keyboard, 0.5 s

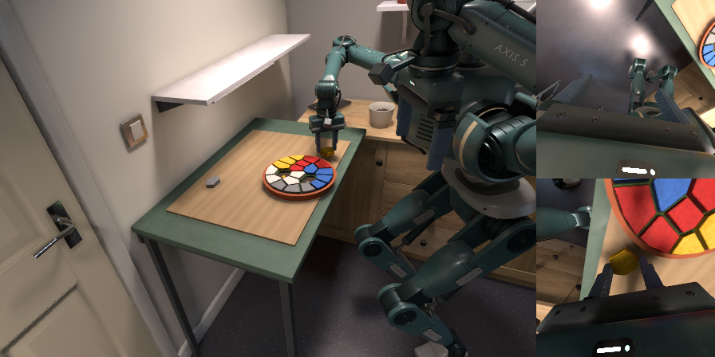R 152 568 1017, 0 100 0, -99 0 -12, 47. L 225 279 485, 0 100 0, -6 0 100, 110. Base. Camera 626, -5 55 83, 100 10 0

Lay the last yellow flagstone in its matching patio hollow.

R> a42 r14 s30 e38 x6
